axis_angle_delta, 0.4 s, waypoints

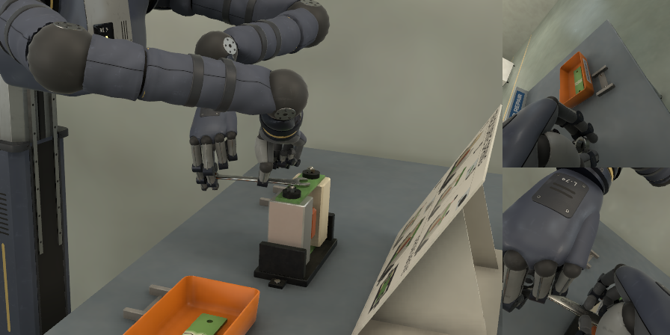R 502 -76 134, -14 4 -99, -37 93 9, 2, tips 18 34 106, 18 58 109, 7 45 64, -10 42 58, -22 41 53. L 419 -111 134, 13 5 -99, -37 93 0, 7, tips 15 -36 124, 24 -58 125, 6 -58 126, -10 -40 66, -22 -39 59. Base. Camera 1103 -1195 585, -46 83 -32, 87 50 3

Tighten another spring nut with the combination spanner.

right position: 0.0 0.0 -0.4; gripper: 0.0; thumb: 0.1 0.4 -0.2; index: 0.1 -0.5 -0.3; ring: 0.0 0.0 0.0; little: 0.0 0.0 0.0
left position: 0.0 0.0 -0.4; gripper: 0.7; thumb: 0.0 0.0 0.0; index: 0.0 0.0 0.1; middle: 0.0 0.0 0.0; ring: 0.0 0.0 0.0; little: 0.0 0.0 0.0
base: 0.0 0.0 0.0
